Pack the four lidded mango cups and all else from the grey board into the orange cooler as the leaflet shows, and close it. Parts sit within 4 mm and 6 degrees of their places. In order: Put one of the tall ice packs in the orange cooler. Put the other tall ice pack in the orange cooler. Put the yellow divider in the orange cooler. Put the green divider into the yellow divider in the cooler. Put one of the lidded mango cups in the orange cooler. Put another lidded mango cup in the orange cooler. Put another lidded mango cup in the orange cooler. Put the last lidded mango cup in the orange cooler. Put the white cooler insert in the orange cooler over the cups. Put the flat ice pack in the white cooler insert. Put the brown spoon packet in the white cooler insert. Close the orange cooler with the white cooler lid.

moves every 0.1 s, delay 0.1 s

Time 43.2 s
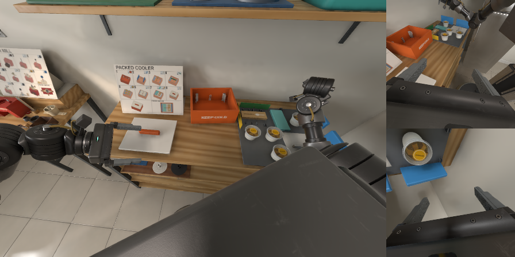C552 R658610384564560549464466587110e614618293 L455594306587543524520513403110e363594246

R506533480499509511500
R503524485499507508500
R502515490499504504500
R501507495500502502500
hold
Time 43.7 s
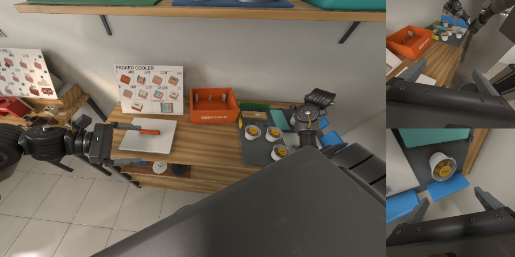C552 R661624375559570540481464591110e610623290 L455594306587543524520513403110e363594246

hold
hold
hold
R502499500501502502460
R504499500503505505460
R506500501505507508460
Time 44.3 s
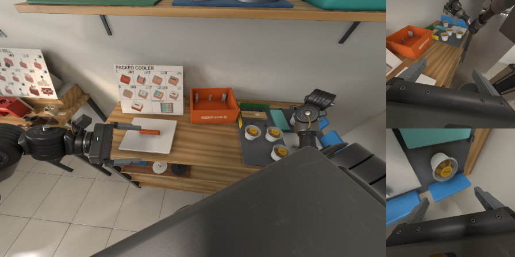C552 R661624375558571540484462591107e610623292 L455594306587543524520513403110e363594247

R507500502506509510460
R508500501506510511461
R508499501507511512500
R509500501507511513500
R509499501507511513500
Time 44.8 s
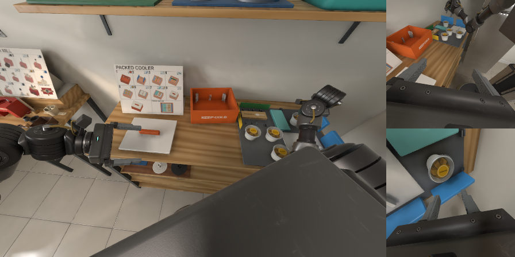C552 R665624376550577539509451587047e605621301 L455594306587543524520513403110e363594246

R508499501507511512500
R509499502507511512500
R509499502507511512500
R509499501507511512500
R508499501507512512500
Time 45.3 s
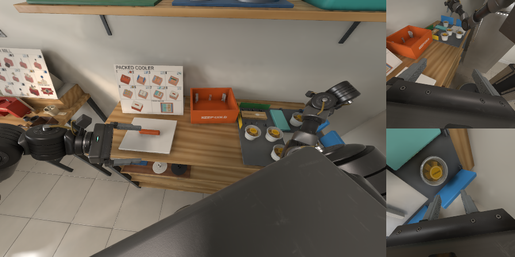C552 R670624377540583540538446575047e604616310 L455594306587543524520513403110e363594246

R508499502507511512500
R509499502507511513500
R509499502507511512500e500490512
R508498502507511512500
R508498502507511512500
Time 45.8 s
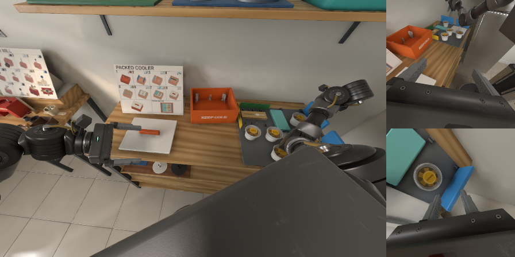C552 R675624378529585544564449557047e604610317 L455594306587543524520513403110e363594246

R509498502507511512500
R509499502507512512500
R509498502507512513500
R509497502507511512500
R509498502507511512500
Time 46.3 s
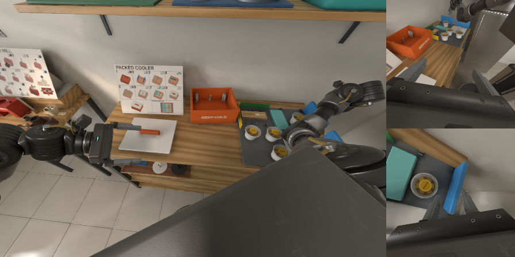C552 R680623379519584550585460535047e606602323 L455594306587543524520513403110e363594246

R509498502507511512500
R509497502507511512500
R509498502507511512500
R509498502507511512500
R509497502508511512500
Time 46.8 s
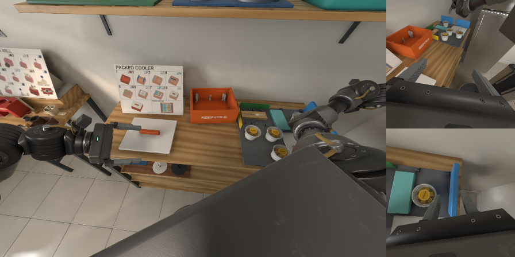C552 R684622380511581558597478512047e610593327 L455594306587543524520513403110e363594246

R509497502507511512500
R509498503506510512500
R508502504505509509500
R506506505504507506500
R503509506502504504500
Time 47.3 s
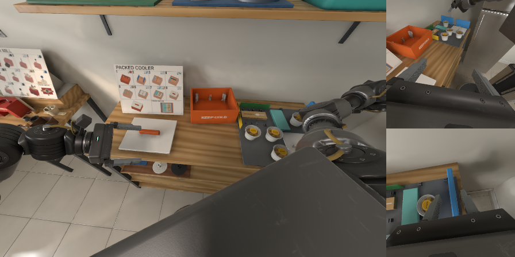C552 R689622382506575566600498493047e614584329 L455594306587543524520513403110e363594247

R501508506
R501505503
R500502501
hold
hold
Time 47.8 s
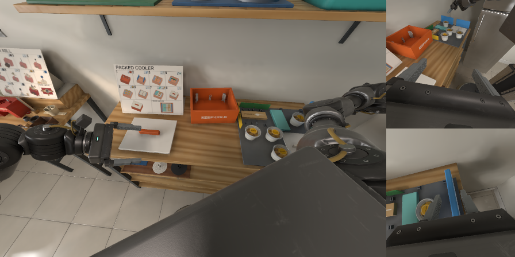C552 R689625384506575566600500491047e615583329 L455594306587543524520513403110e363594247

R500500500
R500502500
R500509503501499500500
R500516506
R501521509
R501521511
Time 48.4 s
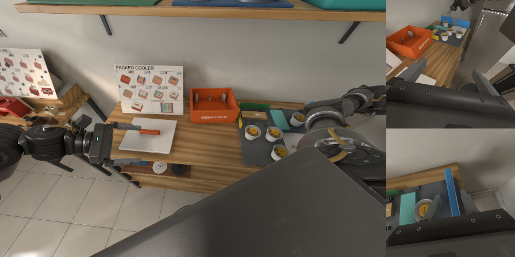C552 R690630386505574567600500492047e616583328 L455594306587543524520513403110e363594247

R500517510
R500511507
R501506504
R500503502
hold
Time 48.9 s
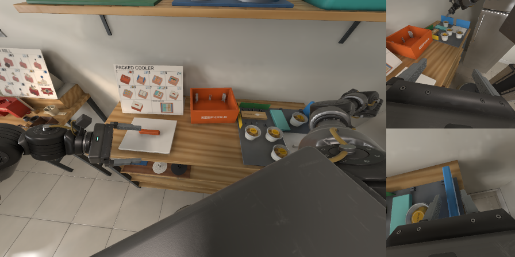C552 R690637390505574567600500492047e618581327 L455594306587543524520513403110e363594246

R499501500
hold
R500500500
hold
R500499500500500500460
R500500500500500500460
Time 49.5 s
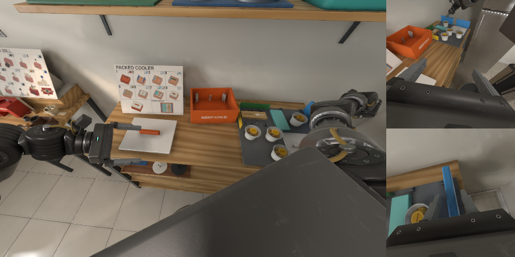C552 R690637390506574567600500492047e618582327 L455594306587543524520513403110e363594247

R500500500500500500460
R500500499500500500467
hold
hold
R500498500
R500491500
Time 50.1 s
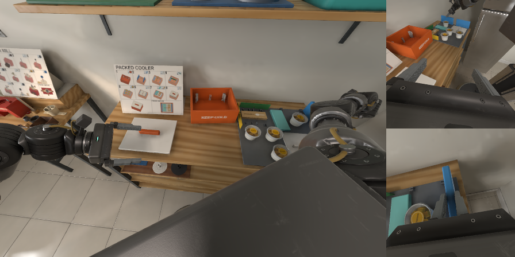C552 R690637390506574567600500492020e618582327 L455594306587543524520513403110e363594246

R499481500
R496472500
R491466500
R480466503
R468470506500499500500
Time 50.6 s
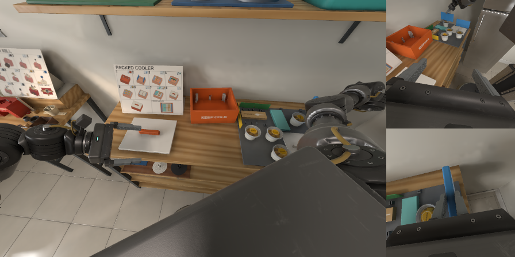C552 R686624391506574567600500491020e612581332 L455594306587543524520513403110e363594247

R456477509500498500500
R448482510
R445485510501498500500e468536500
R445486510
R444488510500498500500
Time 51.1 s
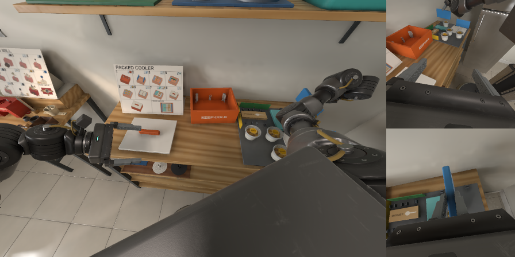C552 R660614396505574567600500493020e596597334 L455594306587543524520513403110e363594246

R445489510
R444490510500498501500
R443490510e485524488
R443490510500498500500e486520490
R444491510501498500500
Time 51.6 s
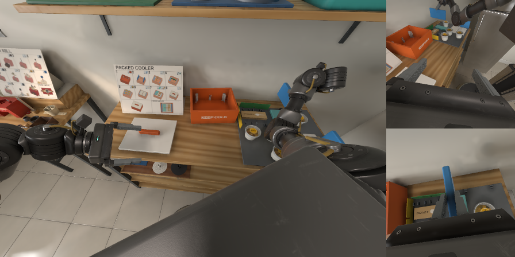C552 R630609401503575566600499496020e589610327 L455594306587543524520513403110e363594246

R444492509501498500500e488513494
R444493509500498501500e488511495
R444493510e491507497
R445493510500498500500e493504499
R444494510e493502501
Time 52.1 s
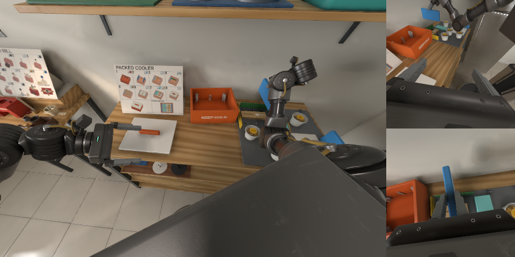C552 R600606407501575566600500499020e584615325 L455594306587543524520513403110e363594246

R445495509e492500503
R445496509501499500500e490499505
R446496509501498500500e488497508
R450497509e487496509
R456498508500499501500e486496509
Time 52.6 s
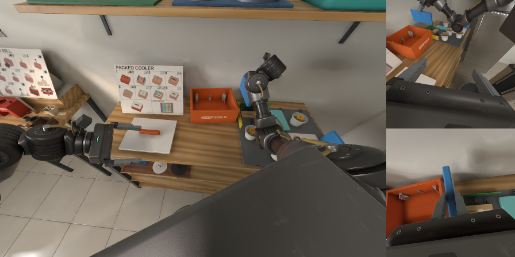C552 R572604412500574567600499501020e579614328 L455594306587543524520513403110e363594246

R464503506e486499506
R472506505501499500500e486502503
R484509503
R494509501
R500506499
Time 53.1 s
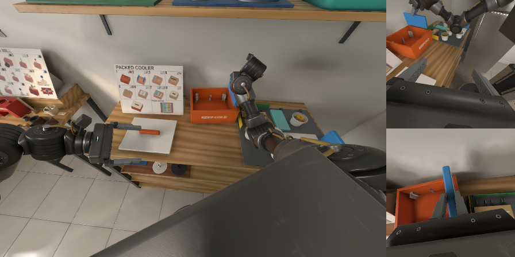C552 R559608415499574567600500502020e573615329 L455594306587543524520513403110e363594246

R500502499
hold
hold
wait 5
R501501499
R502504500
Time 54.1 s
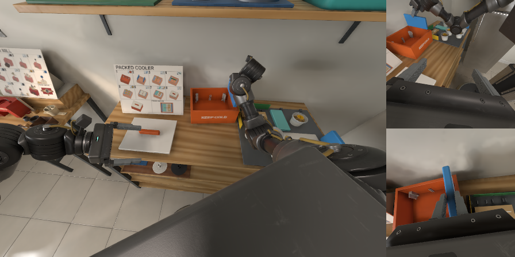C552 R560609415499574567600500502020e572616328 L455594306587543524520513403110e363594246

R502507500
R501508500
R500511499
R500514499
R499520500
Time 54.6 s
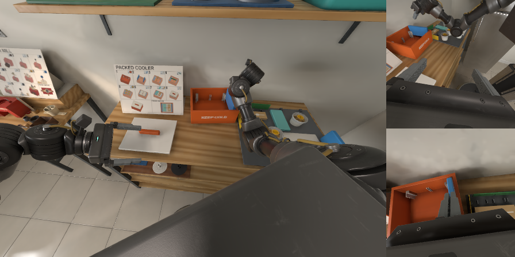C552 R560615415498574567600500502000e567619326 L455594306587543524520513403110e363594247

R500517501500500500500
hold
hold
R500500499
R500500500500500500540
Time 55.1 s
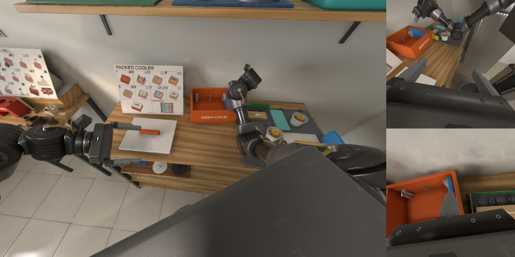C552 R560619415498574567600500502000e562622324 L455594306587543524520513403110e363594247

R501504501
R502509501
R503515500
R504518501
R504518501
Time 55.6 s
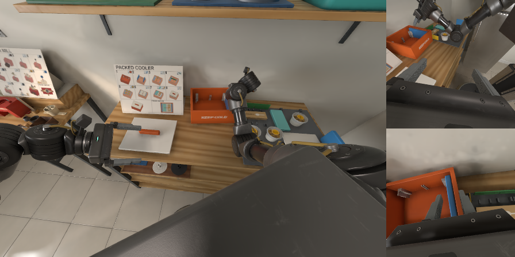C552 R561625415498574567600500503040e553624322 L455594306587543524520513403110e363594247

R503515501500500500507
R502510500
hold
R501504500
R500509500
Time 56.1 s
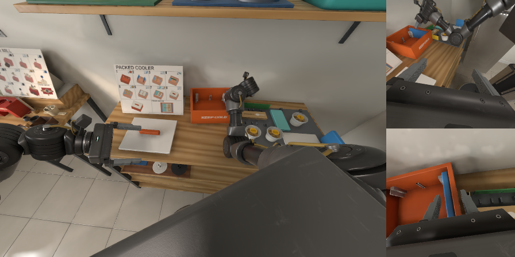C552 R562630416498574567600500503047e546624320 L455594306587543524520513403110e363594247

R499514500
R500516500
R500516500
R500513499
R503507499
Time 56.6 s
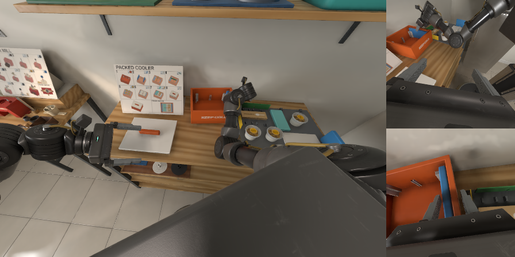C552 R562637416498574567600500503047e536624317 L455594306587543524520513403110e363594247

R507502500
R506500500
R503500500
R502500499
R502500498
R501500496
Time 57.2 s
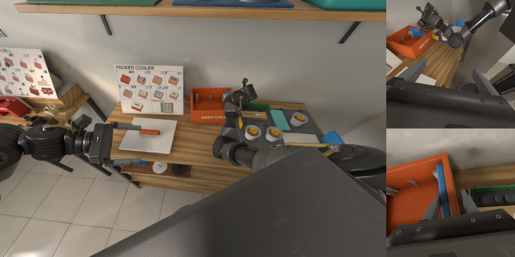C552 R564638415498574567600500503047e536624317 L455594306587543524520513403110e363594246

R501500496
R501500497
hold
R498499499
R495498499
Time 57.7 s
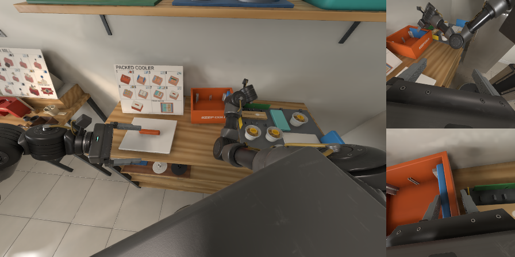C552 R564638414498574567600500503047e536625316 L455594306587543524520513403110e363594247

R495493500
R497487500
R499483500
R500482500
R501488500
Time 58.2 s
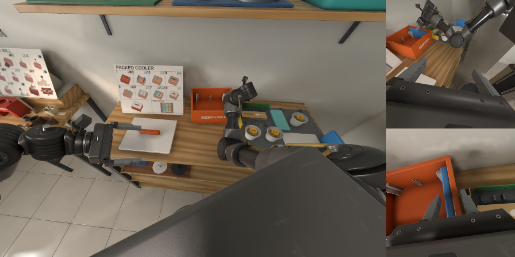C552 R562632414498574567600500503047e545625318 L455594306587543524520513403110e363594247

R500495500
R499499500
hold
hold
hold
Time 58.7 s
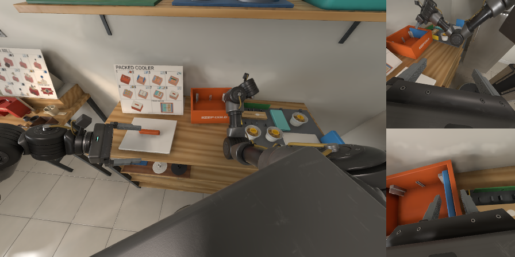C552 R562630414498574567600500503047e547625319 L455594306587543524520513403110e363594247

hold
R501501500
hold
R500500500
hold
